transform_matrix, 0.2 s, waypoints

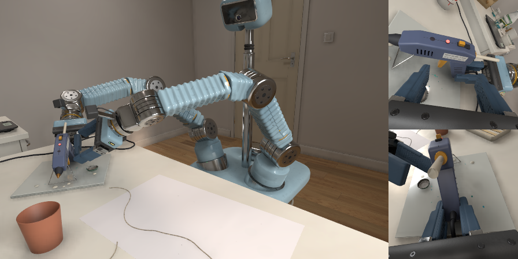R 707 -148 782, 39 73 -56, 88 -47 0, 25. L 694 -68 824, 48 -75 -46, -47 -66 59, 78. Camera 912 575 1033, -68 -68 -28, -70 72 -4
right matrix: 0.264 0.884 0.385 0.707 0.492 -0.467 0.734 -0.148 0.829 -0.005 -0.559 0.782; gripper: 0.025
left matrix: 0.741 -0.472 0.478 0.694 0.065 -0.658 -0.750 -0.068 0.668 0.587 -0.457 0.824; gripper: 0.078

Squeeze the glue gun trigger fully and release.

right matrix: 0.263 0.884 0.386 0.707 0.490 -0.467 0.736 -0.148 0.831 -0.005 -0.556 0.782; gripper: 0.000
left matrix: 0.741 -0.472 0.478 0.694 0.065 -0.658 -0.751 -0.068 0.668 0.587 -0.456 0.824
